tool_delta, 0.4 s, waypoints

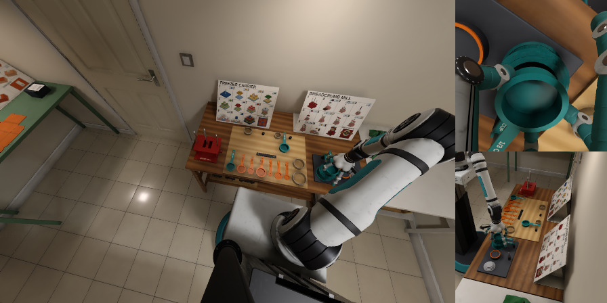R 634 864 340, 0 100 0, -84 0 54, 66, tips 0 -41 146, 94 -31 143, 25 33 146, -24 33 146, -93 -30 143. Base. Camera 964, 0 88 47, 100 0 0

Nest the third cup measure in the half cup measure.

R500502502500500498486t500506499i500500500m497496498r503496499l500500500 B500500500
